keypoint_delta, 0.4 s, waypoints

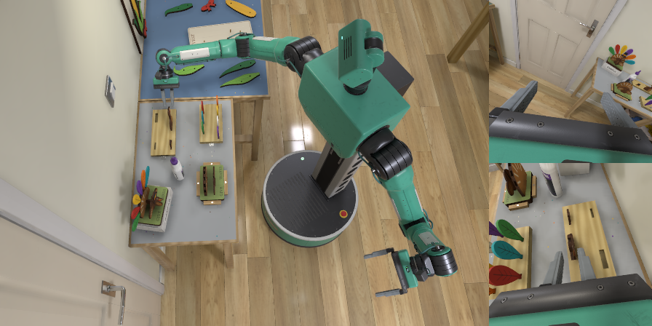R -332 1609 981, 4 71 -70, -100 1 -5, 25. L 429 1331 177, -88 45 -14, -25 -19 95, 110. Base. Camera 1734, 1 92 39, 100 -1 0

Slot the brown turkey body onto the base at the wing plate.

R500537467499498497499498498 L500500500500500500500500500 B500500500
